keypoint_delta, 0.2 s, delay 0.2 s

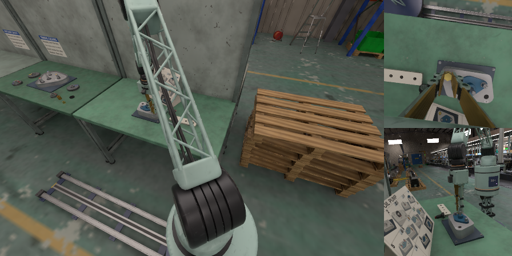R -293 762 938, 0 100 0, -93 0 38, 23. Base. Camera 859, 0 72 70, 100 0 0

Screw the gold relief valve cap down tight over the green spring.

R500500501470500499529500501 B500500500
